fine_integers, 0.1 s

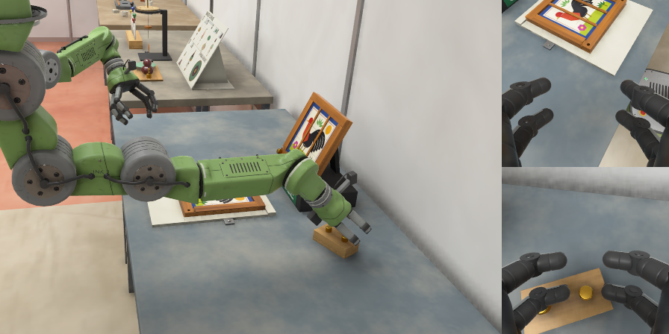R 761 -329 857, 70 -7 -71, -10 -99 0, 31, tips 18 -24 130, 18 24 131, -18 23 130, -18 -24 130. L 494 336 945, 18 -68 -71, -97 -26 0, 70, tips 18 43 145, 18 -43 145, -18 -43 145, -18 42 146. Base. Camera -26 -1060 1510, 50 75 -44, 85 -53 7
76105,-32887,85659,28634,-1447,11846,3147,1842,-2379,13032,1842,2367,13050,-1842,2341,13043,-1842,-2368,13028,49424,33618,94487,20107,-15454,8290,6970,1841,4280,14540,1842,-4290,14523,-1842,-4303,14527,-1842,4237,14562,0,0,0

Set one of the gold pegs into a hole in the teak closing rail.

76107,-32873,84682,28614,-1442,11876,3132,1842,-2379,13033,1842,2350,13037,-1842,2279,13019,-1842,-2338,13052,49408,33614,94498,20112,-15462,8285,6953,1841,4283,14579,1842,-4258,14470,-1842,-4251,14534,-1842,4174,14570,-2,-11,0
